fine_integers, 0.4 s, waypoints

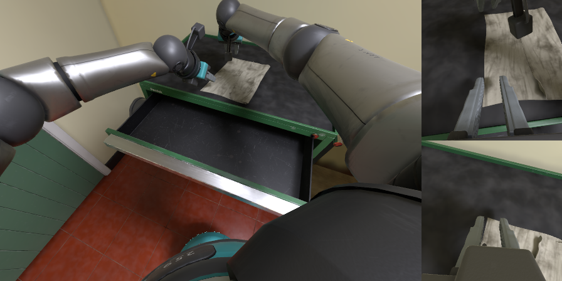R 673 -369 1002, 55 -41 -73, -58 -81 2, 24. L 533 -207 1005, 49 -56 -67, -75 -66 1, 24. Camera 77 -28 1325, 54 -22 -81, -38 -92 0
67337,-36941,100219,25899,-8146,10151,2434,53280,-20720,100450,23670,-10613,10513,2434

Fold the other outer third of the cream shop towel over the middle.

67405,-36735,97494,25899,-8140,10140,2434,54171,-20215,97671,23666,-10602,10507,2434
